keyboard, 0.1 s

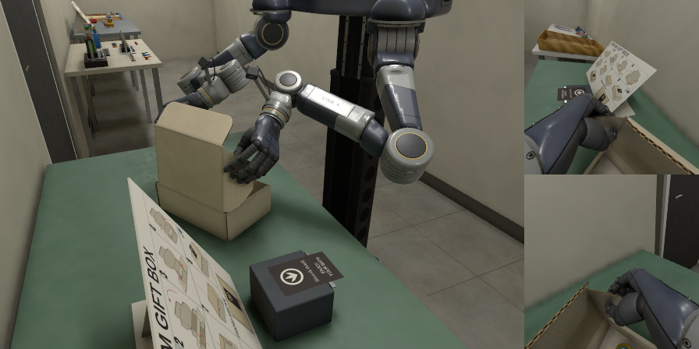R -249 362 880, -29 63 -72, -93 0 37, 3, tips 16 43 120, 21 59 124, 4 62 125, -12 66 122, -28 61 110. L -74 362 704, -74 63 -22, -29 0 96, 0, tips 14 -43 121, 21 -53 125, 4 -60 125, -13 -68 121, -28 -55 109. Base. Camera 1328, -1 48 88, 100 2 0

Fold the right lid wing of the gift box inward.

R> d8 s6 q1 x3 thumb 0 2 0 index 0 -2 0 L> a1 w1 index 0 2 -1 middle 0 1 0
